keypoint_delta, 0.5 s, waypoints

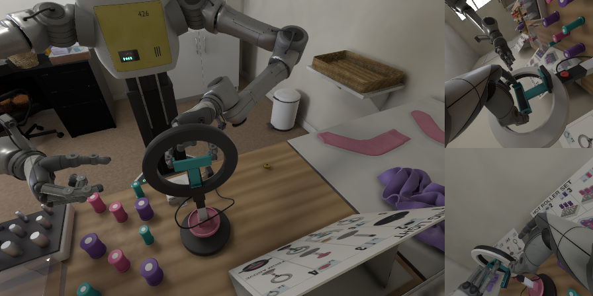R -251 313 287, 97 9 22, 22 0 -98, 40, tips 12 12 134, 16 90 136, 7 47 80, -11 43 71. L -69 329 339, 23 14 -96, 97 6 24, 47, tips 12 -12 134, 19 -102 134, 7 -49 67, -11 -47 60. Base. Camera 1405, -2 66 75, 100 3 0

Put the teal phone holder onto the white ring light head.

R500500500500500495498500504t501501500i500500500m500500500r500501500 L497504500491497498512501503t502483498i498528500m500500501r500501501 B500500500
